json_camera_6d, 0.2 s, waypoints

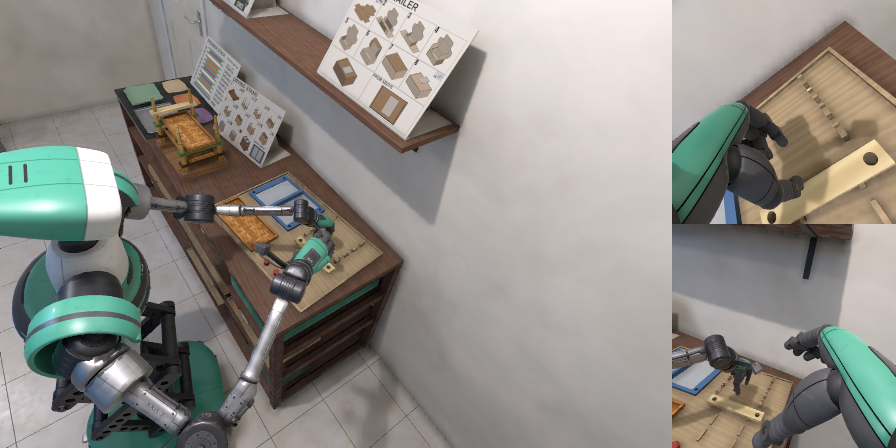R -82 68 1028, -21 5 98, 71 -68 19, 96, tips 15 -12 123, 21 106 124, 4 106 125, -13 107 122, -28 104 102. L -51 59 1443, -12 69 71, -76 40 -51, 23, tips 15 -20 124, 15 -74 125, 6 -43 75, -10 -40 66, -21 -39 60. Base. Camera 1191, 12 -68 -72
{"right": {"position": [-0.082, 0.068, 1.028], "rotation": [-0.673, -0.731, -0.110, 0.708, -0.680, 0.191], "gripper": 0.096, "thumb": [0.015, -0.012, 0.123], "index": [0.021, 0.106, 0.124], "middle": [0.004, 0.106, 0.125], "ring": [-0.013, 0.107, 0.122], "little": [-0.028, 0.104, 0.102]}, "left": {"position": [-0.051, 0.059, 1.443], "rotation": [0.637, 0.603, -0.481, -0.762, 0.398, -0.511], "gripper": 0.023, "thumb": [0.015, -0.020, 0.124], "index": [0.015, -0.074, 0.125], "middle": [0.006, -0.043, 0.075], "ring": [-0.010, -0.040, 0.066], "little": [-0.021, -0.039, 0.060]}, "base": [0.000, 0.000, 0.000]}

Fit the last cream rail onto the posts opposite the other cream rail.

{"right": {"position": [-0.083, 0.068, 1.028], "rotation": [-0.673, -0.731, -0.111, 0.708, -0.680, 0.191], "gripper": 0.096, "thumb": [0.015, -0.012, 0.123], "index": [0.021, 0.106, 0.124], "middle": [0.004, 0.106, 0.125], "ring": [-0.013, 0.107, 0.122], "little": [-0.028, 0.104, 0.102]}, "left": {"position": [-0.050, 0.062, 1.447], "rotation": [0.643, 0.599, -0.478, -0.758, 0.409, -0.507], "gripper": 0.023, "thumb": [0.015, -0.020, 0.124], "index": [0.016, -0.074, 0.125], "middle": [0.006, -0.043, 0.075], "ring": [-0.010, -0.040, 0.066], "little": [-0.021, -0.039, 0.060]}, "base": [0.000, 0.000, 0.000]}
